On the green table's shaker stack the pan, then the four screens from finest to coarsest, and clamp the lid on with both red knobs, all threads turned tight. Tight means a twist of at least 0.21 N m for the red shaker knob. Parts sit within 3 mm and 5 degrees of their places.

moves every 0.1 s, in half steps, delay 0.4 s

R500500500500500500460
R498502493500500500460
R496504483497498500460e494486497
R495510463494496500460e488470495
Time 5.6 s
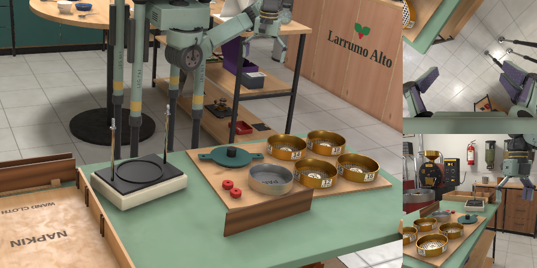C525 R568644722501600499406501535120e566624803

R493514442492494500460e499470480
R490520421487492502460e517484464
R488526403485490502460e531498447
R486528396485490502460e539508436
R484526392483488501460e536506433
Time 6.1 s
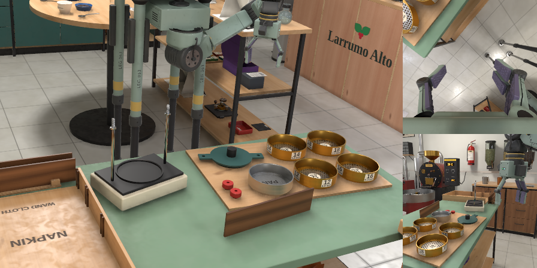C525 R567646717500600496406502533092e565621803

R484526389482488502464e529500435
R486526393482490502500e532514432
R486528390480488501500e530518428
R487530389482488502500
R487526392483490501500
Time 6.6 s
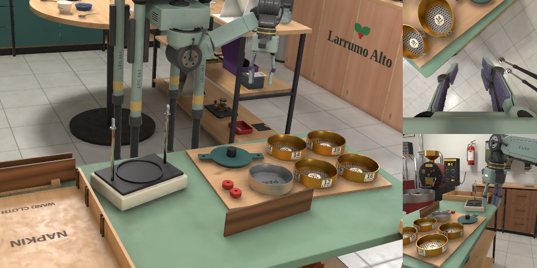C525 R563653689499599483403503523046e573619787

R486526390482488500500
R486528390480488501500
R487526392482488502500
R486526393482488502500
R486526393483490501500
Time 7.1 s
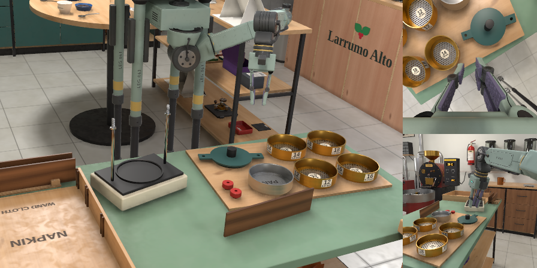C525 R560660660500595469401504512024e579620767

R486526390482490500500
R486526390480488501500
R486526390482488502500
R486526390482488502500
R488524400483490501500
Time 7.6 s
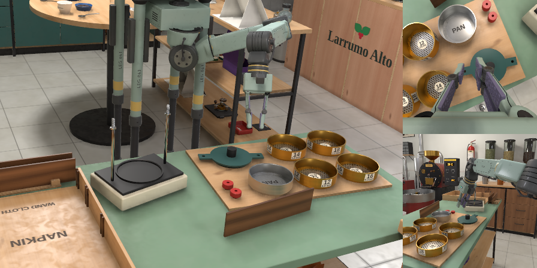C525 R556668630502590455400503501024e580622746

R488522414486490501500
R492516437489492501500
R495508461492496500500
R499504480494498500500
R500502492
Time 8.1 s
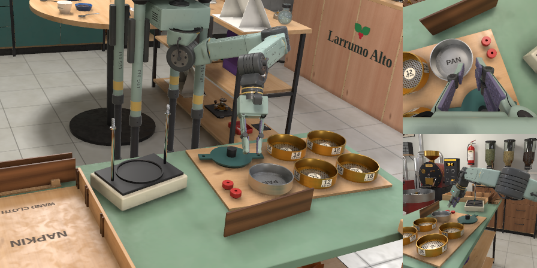C525 R552675602506582443400501491024e577627724

hold
hold
hold
R500506500
R500516500
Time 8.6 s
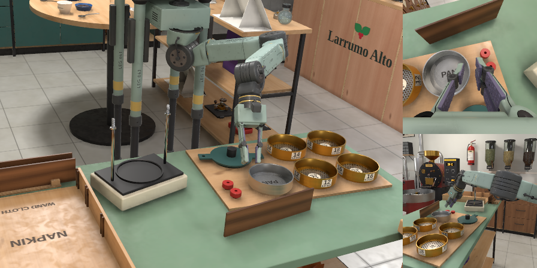C525 R551677594507579440401500488024e575630717

R501530499
R501540499
R501544499499500499500
R501542499
R503532500
R500520500
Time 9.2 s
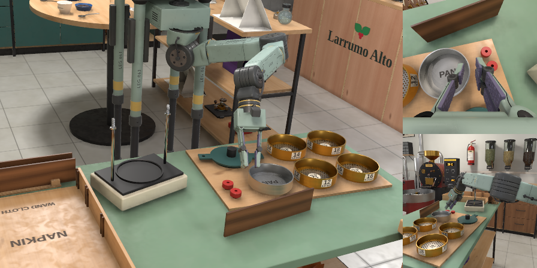C525 R551681594507579440401500488024e575631717

R500508500
hold
hold
R500500500500498500476
hold
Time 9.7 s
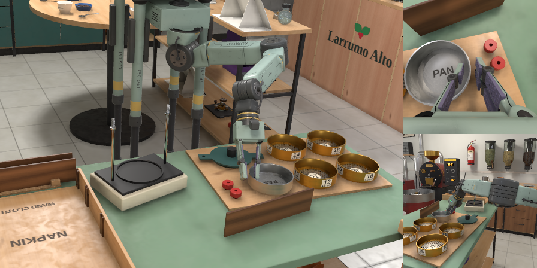C525 R551690594508579439401500488024e576636716

hold
hold
hold
hold
hold
R500500500
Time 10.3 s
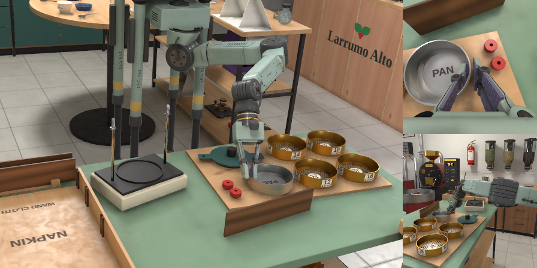C525 R551690594508579439401500487008e576636716

hold
hold
R500490500
R500476500
R496456502
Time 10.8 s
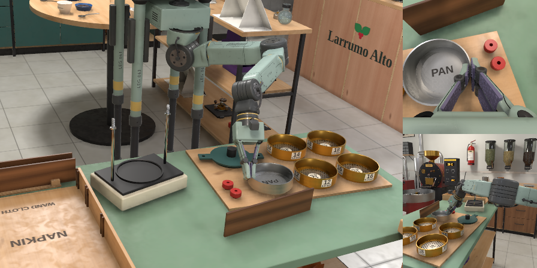C525 R551690594508579439401500487004e576636716

R488438505
R467436516
R443438524
R424452534
R411466539e494492495
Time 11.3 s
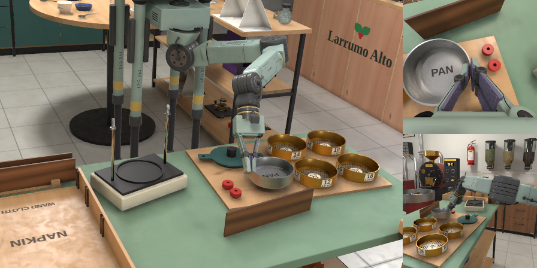C525 R550683594508579439401500487004e576633716

R406476539e495502488
R404486538e489492482
R399490538e489508471
R397494539e484510464
R400498536e474490463
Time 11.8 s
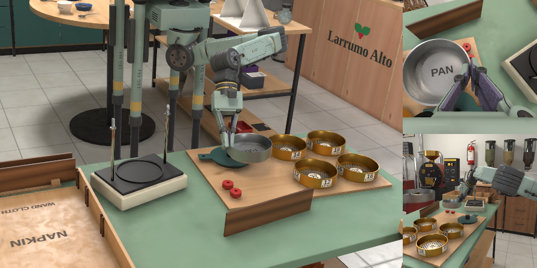C525 R532670602508579439401500487004e573625717

R398500535501502499500e471496455
R398502532e467512444
R398504529
R395504524
R393502517e440490438
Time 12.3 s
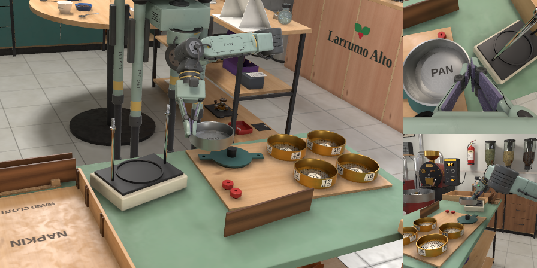C525 R504668613509579439401500487004e569624710

R397504501e434518427
R396506484e421522423
R406506461e420512436
R414504444499502501500e416504446
R431504427e426508457
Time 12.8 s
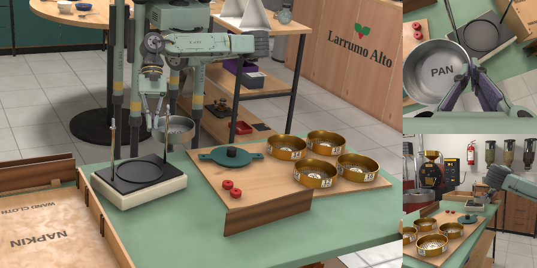C525 R476669619508579439401501487004e556624694

R450502415
R478504410
R504504412
R526506424
R538504437
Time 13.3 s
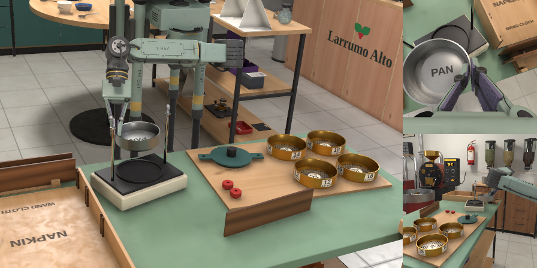C525 R452671605508579440401500488004e533628677

R535502459
R524502476
R512500489
hold
R503498500
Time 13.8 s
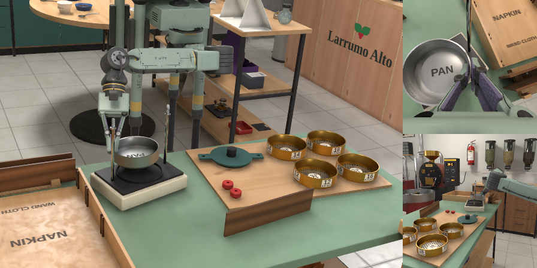C525 R456673585507579439401500488004e526632672

hold
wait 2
R501506499499500501500
R504514496499500504500
R505522494499500504500
R504526496499500504500
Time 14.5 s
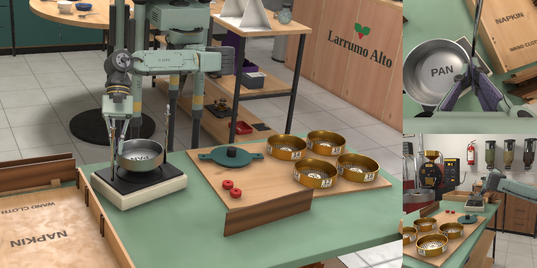C525 R458673583507579439401500488004e527633672

R501524499
R500518500500500503518
R500510500500500500500
hold
hold
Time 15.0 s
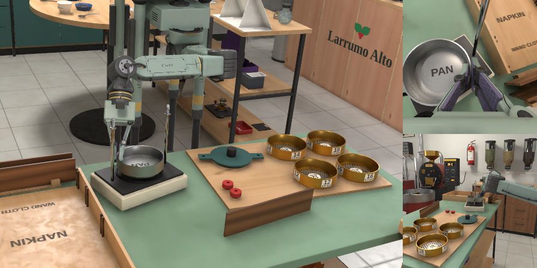C525 R459677582505579438401496488004e529636672

hold
hold
hold
hold
R500488500
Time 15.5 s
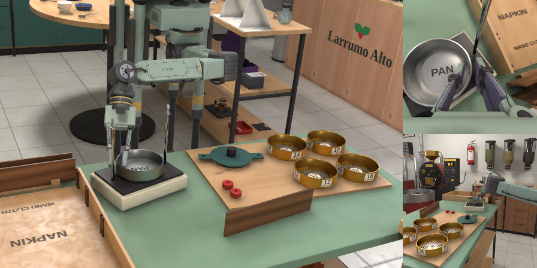C525 R459680582504579438401496488024e529637672

R500474500
R500454500
R504434501
R523422502
R543416501
R569428501
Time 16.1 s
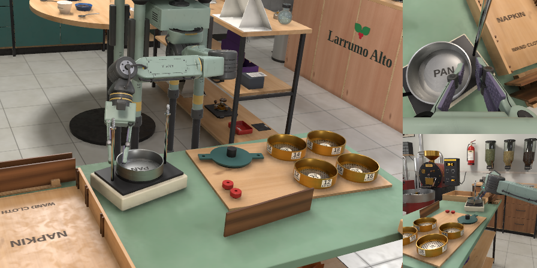C525 R459676582504579438401496488024e529636672

R588438501
R596456503
R604468507501500499500
R605480509
R610486510
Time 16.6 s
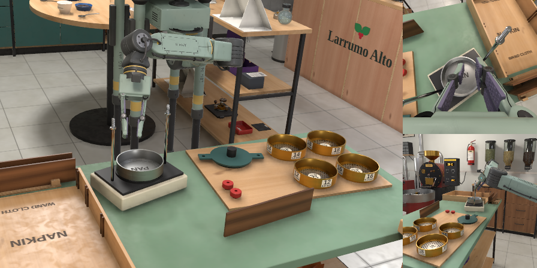C525 R470656582504579438401496488024e533627677

R608496514500498497500
R607504516
R606512520
R605518524
R602524527
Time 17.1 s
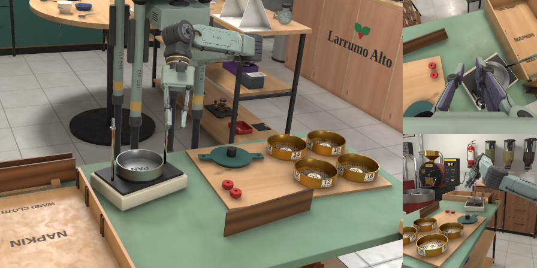C525 R499649584505579439401497488024e550625688

R602530530501500499500
R598534532e548536554
R597538533
R595540535501500499500
R594538533
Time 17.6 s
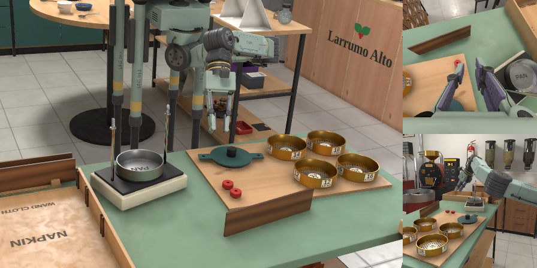C525 R529653591506579438401498487024e566630702

R598540532
R598540529
R598540526501498499500
R596540525
R586538521
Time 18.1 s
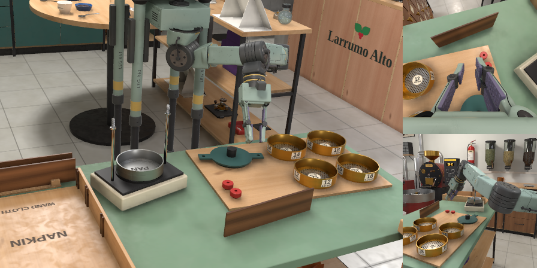C525 R555664600507579439401499488024e578640718

R569530516
R546520509499500499500
R527512506
R514506505
R504502501
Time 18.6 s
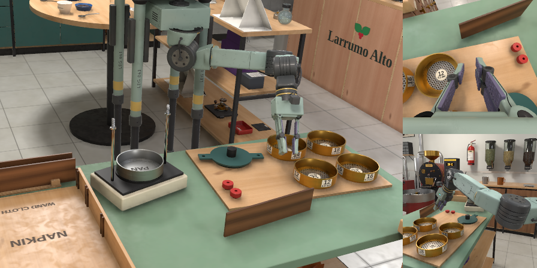C525 R581674606507579439401499487024e583648730

hold
hold
hold
R500506500
R500514500
R500528500
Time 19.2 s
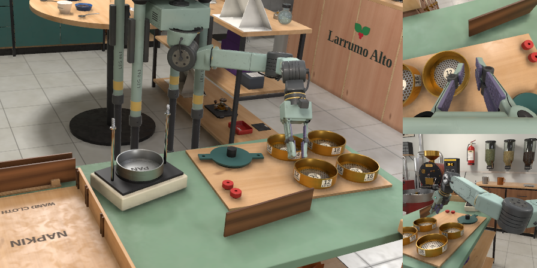C525 R586677607508579439401500487024e584651732

R500540500
R501546501501500499500
R501542501
R500532500
R500520500
R501508501
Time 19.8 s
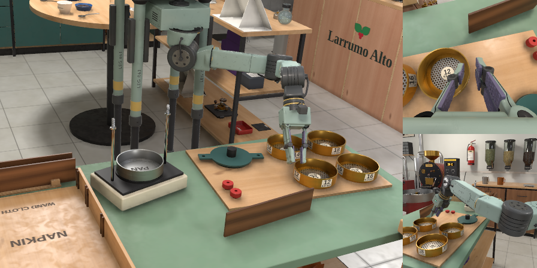C525 R586683607508579439401500487024e584654733

hold
R500500500
R499500499500500500476
hold
R500500500
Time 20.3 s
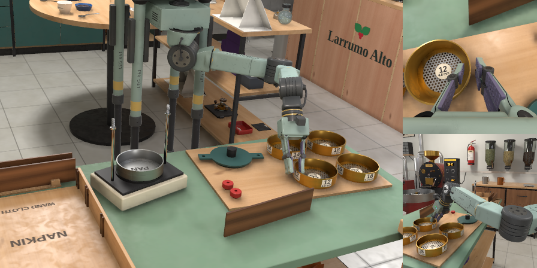C525 R586690607508579439401500487024e585658734

hold
hold
hold
hold
hold
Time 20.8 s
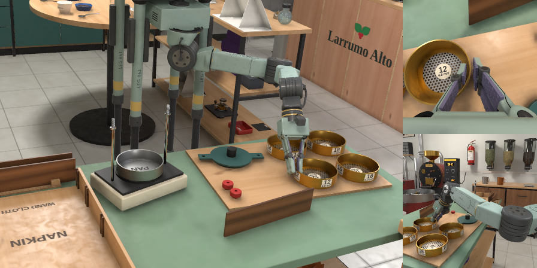C525 R586690607508579439401500487013e585658734

hold
hold
R500490500
R500476500
R494456500
R485440502
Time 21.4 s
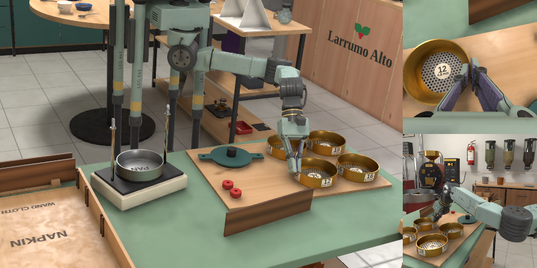C525 R586690607508579439401500487004e585658734

R461436505
R435438506
R415450507
R406462509
R397470510
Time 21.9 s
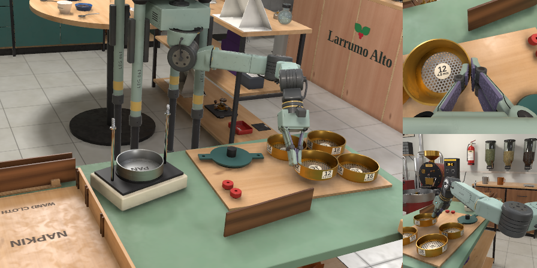C525 R585682608508579439401500487004e584653733

R398476508e492484476
R394482510e489482471
R394486510
R394488510
R391490510
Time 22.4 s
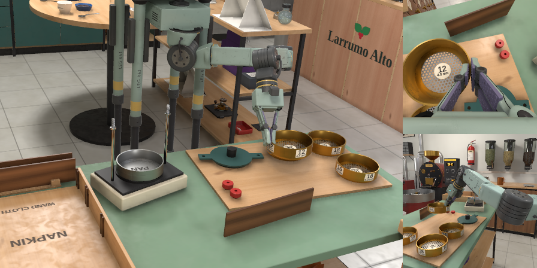C525 R562669610509579439401500486004e583644731

R396492511
R396492511
R394494513
R393496511
R393496511
